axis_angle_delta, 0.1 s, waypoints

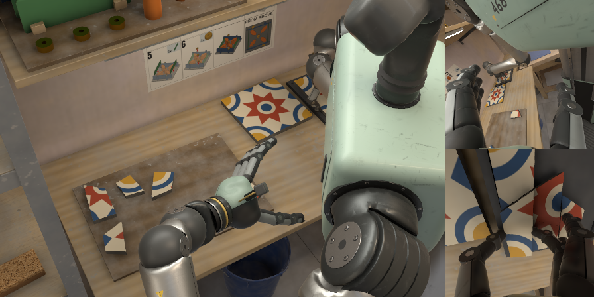R 88 -625 38, -13 -7 -99, -80 -59 15, 42, tips 0 -33 145, 23 77 145, 0 27 147, -23 78 145. L 203 -27 371, -63 -74 -25, -53 64 -56, 126, tips 0 76 145, 23 -74 147, 0 -74 147, -23 -74 147. Camera 207 641 1190, 10 -66 -74, -99 -16 0

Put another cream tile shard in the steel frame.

right position: 0.1 0.0 0.0; rotation: 0.59 -0.79 0.17 0.2; gripper: 2.9; thumb: 0.0 0.5 0.0; index: 0.0 0.1 0.0; middle: 0.0 -0.7 -0.1; ring: 0.0 0.0 0.0
left position: 0.0 0.0 0.0; rotation: -0.12 0.00 0.99 0.7
